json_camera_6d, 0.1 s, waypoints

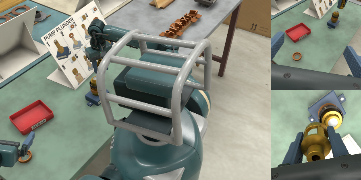R -156 -97 1363, 1 74 67, -84 37 -39, 41. L -349 121 830, 0 -33 94, 99 15 5, 110. Base. Camera 1027, -1 -73 -69
{"right": {"position": [-0.156, -0.097, 1.363], "rotation": [0.539, 0.561, -0.628, -0.842, 0.370, -0.392], "gripper": 0.041}, "left": {"position": [-0.349, 0.121, 0.830], "rotation": [0.152, -0.932, -0.329, 0.988, 0.145, 0.046], "gripper": 0.110}, "base": [0.000, 0.000, 0.000]}

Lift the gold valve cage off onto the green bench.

{"right": {"position": [-0.146, -0.094, 1.374], "rotation": [0.467, 0.591, -0.657, -0.884, 0.322, -0.339], "gripper": 0.032}, "left": {"position": [-0.349, 0.121, 0.830], "rotation": [0.152, -0.932, -0.329, 0.988, 0.145, 0.047], "gripper": 0.110}, "base": [0.000, 0.000, 0.000]}
